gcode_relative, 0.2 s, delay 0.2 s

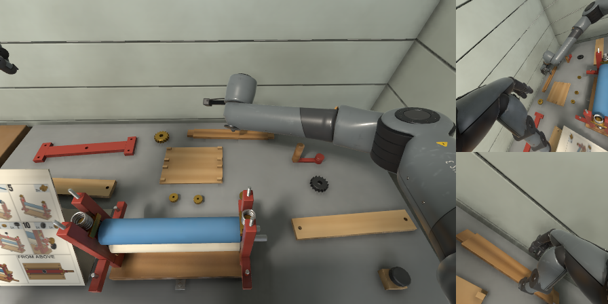R 700 -20 82, 0 0 -100, 100 -4 0, 58, tips 17 10 124, 27 84 125, 6 84 124, -16 85 121. L 370 349 444, 1 -1 -100, -82 57 -1, 96, tips 17 13 122, 29 -106 123, 6 -107 125, -18 -107 121. Base. Head 0 50. Camera 127 0 601, 64 0 -77, 0 -100 0

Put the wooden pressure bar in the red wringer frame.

T1 G91 G1 X2.1 Y3.9 Z-13.1 A0.0 B0.0 C0.0 S58.0
